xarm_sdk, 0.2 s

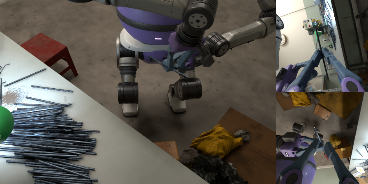R 480 -36 157, -22 -12 -97, 25 -97 7, 17. L 441 -51 112, 42 -91 0, 0 0 -100, 3. Camera 1015 -197 669, -64 5 -76, 9 100 0
right.set_servo_cartesian([480.1, -36.1, 157.2, 176.1, 13.9, 13.7])
right.set_gripper_position(145)
left.set_servo_cartesian([440.9, -50.8, 112.4, -90.3, 0.0, -155.0])
left.set_gripper_position(27)

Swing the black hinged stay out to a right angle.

right.set_servo_cartesian([476.0, -47.2, 160.3, 175.7, 12.4, 5.1])
left.set_servo_cartesian([441.1, -51.1, 112.5, -90.3, -0.1, -155.0])
left.set_gripper_position(0)
